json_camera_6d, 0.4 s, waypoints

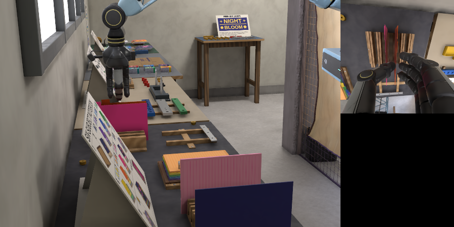R -188 -76 1627, 0 94 35, -15 -35 93, 7, tips 0 -16 176, 30 14 178, 0 14 178, -30 14 178. Camera 526, -2 -97 -26
{"arm": {"position": [-0.188, -0.076, 1.627], "rotation": [-0.989, 0.055, -0.136, -0.147, -0.348, 0.926], "gripper": 0.007, "thumb": [0.000, -0.016, 0.176], "index": [0.030, 0.014, 0.178], "middle": [0.000, 0.014, 0.178], "ring": [-0.030, 0.014, 0.178]}}

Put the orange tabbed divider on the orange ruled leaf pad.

{"arm": {"position": [-0.187, -0.042, 1.636], "rotation": [-0.989, 0.064, -0.134, -0.147, -0.297, 0.943], "gripper": 0.007, "thumb": [0.000, -0.016, 0.176], "index": [0.030, 0.014, 0.178], "middle": [0.000, 0.014, 0.178], "ring": [-0.030, 0.014, 0.178]}}
